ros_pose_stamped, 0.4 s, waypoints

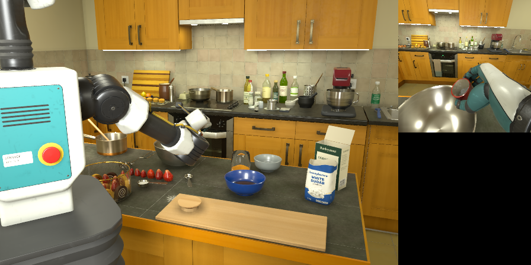R 535 -713 170, 71 -2 -70, 35 -86 38, 45, tips 15 15 124, 21 74 126, 4 76 125, -13 74 122, -28 70 109. Base. Camera -813 26 557, 84 -48 -25, -50 -87 -1
pose: {position: {x: 0.5353, y: -0.7129, z: 0.1702}, orientation: {x: 0.889, y: 0.245, z: 0.370, w: 0.111}}
gripper: {position: 0.0452}
thumb: {thumb_x: 0.0151, thumb_y: 0.0148, thumb_z: 0.1243}
index: {index_x: 0.0212, index_y: 0.0743, index_z: 0.1256}
middle: {middle_x: 0.0038, middle_y: 0.0757, middle_z: 0.1253}
ring: {ring_x: -0.0127, ring_y: 0.0737, ring_z: 0.1216}
little: {little_x: -0.0275, little_y: 0.0705, little_z: 0.1089}
base: {forward: 0.0000, left: 0.0000, turn_left: 0.000}

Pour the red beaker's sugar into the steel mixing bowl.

pose: {position: {x: 0.5454, y: -0.6922, z: 0.1578}, orientation: {x: 0.883, y: 0.323, z: 0.221, w: 0.260}}
gripper: {position: 0.0306}
thumb: {thumb_x: 0.0154, thumb_y: 0.0378, thumb_z: 0.1196}
index: {index_x: 0.0209, index_y: 0.0622, index_z: 0.1234}
middle: {middle_x: 0.0047, middle_y: 0.0673, middle_z: 0.1234}
ring: {ring_x: -0.0125, ring_y: 0.0704, ring_z: 0.1208}
little: {little_x: -0.0275, little_y: 0.0704, little_z: 0.1089}
